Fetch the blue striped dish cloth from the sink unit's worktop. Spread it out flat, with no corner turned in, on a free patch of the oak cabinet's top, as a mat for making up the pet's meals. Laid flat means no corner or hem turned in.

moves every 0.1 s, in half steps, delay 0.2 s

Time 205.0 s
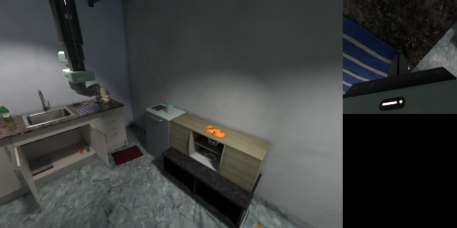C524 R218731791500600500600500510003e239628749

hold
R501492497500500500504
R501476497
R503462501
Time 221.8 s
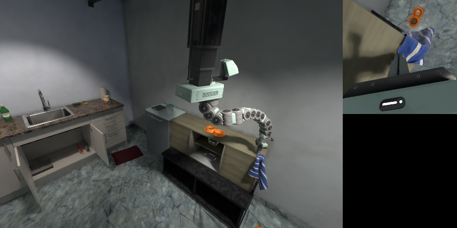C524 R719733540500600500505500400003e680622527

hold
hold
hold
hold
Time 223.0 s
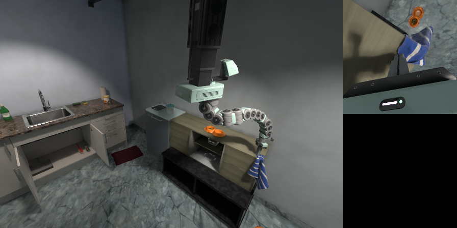C524 R719733540500600500505500400003e680622526

hold
hold
hold
hold
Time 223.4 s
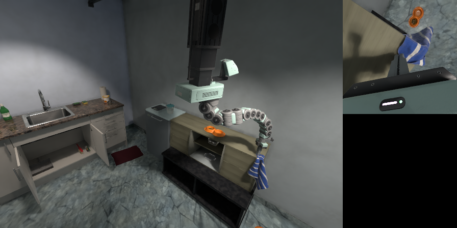C524 R719733540500600500505500400003e680622526

hold
R519500511501500497500
R539498523504500494500
R553498534504500491500e511528499
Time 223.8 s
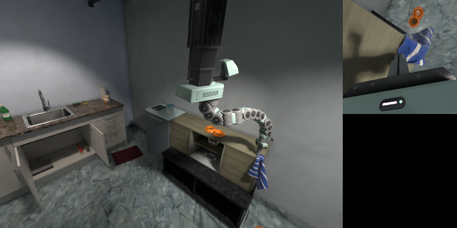C524 R719733540500600500505500400003e680622526

R549500535503500492500e508540503
R525500536
R493500535501502502500
R460500523498502510500
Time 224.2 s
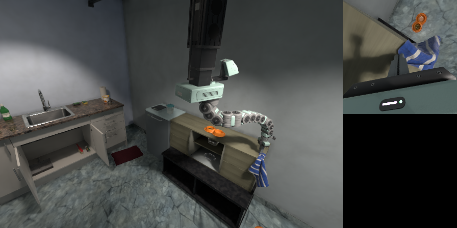C524 R729733547505600502505502400003e683627527

R441500512497500515500
R429500507495500516500
R428500508495500516500
R427500510496500518500e491488522
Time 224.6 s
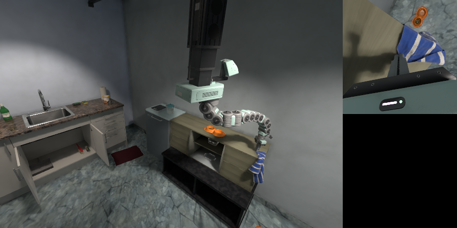C524 R719732551497600500505500400003e681626532

R432498512496500518500e491488522
R449498528497500513500e491494527
R468500548e489504528
R497500560503500496500e491504531
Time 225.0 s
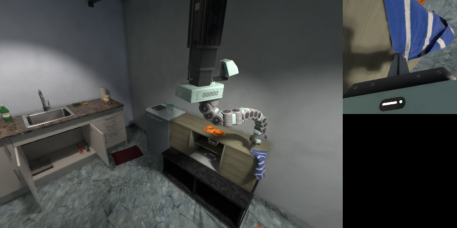C524 R705732554487599497505498400003e678623536

R522500561505500488500
R535500561506500486500
R539500559506502486500
R541500558508500485500
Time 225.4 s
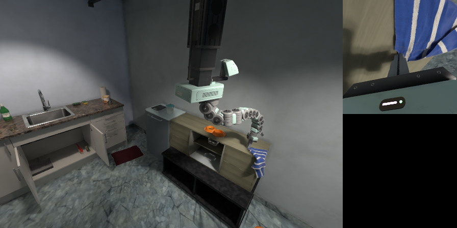C524 R707732567492600500505500400003e677624544

R541500558507500483500
R534500561506500486500
R528500564506500486500
R522500565509500487500
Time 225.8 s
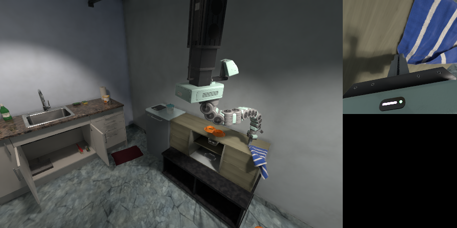C524 R715732578501600504505504400003e678625548

R512500568512500487500
R504500570513500491500
R498500571514500493500
R493500571516500492500
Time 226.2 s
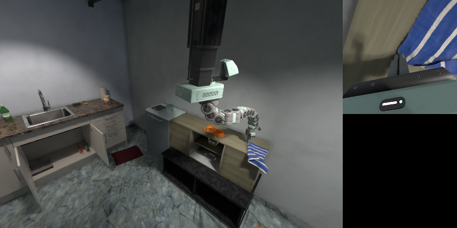C524 R719732592510599510505509401003e677627555

R492498572516500492500
R491498570515500495500
R493496571515500495500
R492498569514500493500
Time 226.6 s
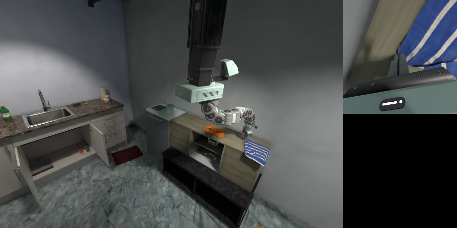C524 R717732609515597521506521402003e673630561

R492498569514500493500e483516515
R491498570514500493500
R492496567514500493500
R491498561514500493500
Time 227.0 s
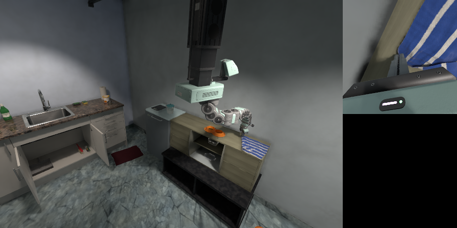C524 R715732622519594529507529404003e671632565

R492500547512500496500
R498500526
R501498511
hold
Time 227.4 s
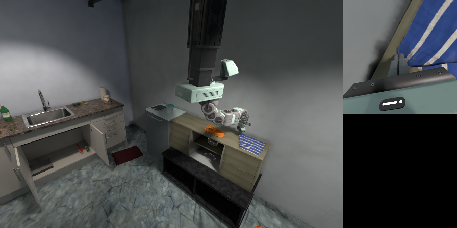C524 R713732633522590537508536407003e668635569

R500498500502500499500
hold
hold
R500500500500500500512
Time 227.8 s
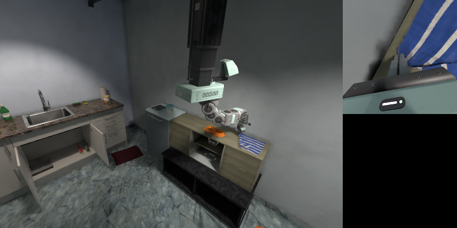C524 R714731634522590538509537408003e668635569

hold
hold
hold
hold
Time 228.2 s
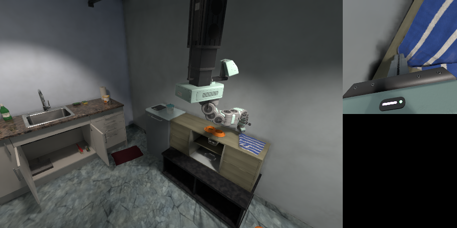C524 R714731634522590538509537408012e668635569

hold
hold
hold
hold
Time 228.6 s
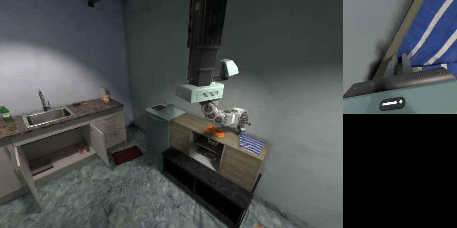C524 R714731634522590538509537408015e668635569

hold
hold
R499500507501500497500
R499498516504500495500
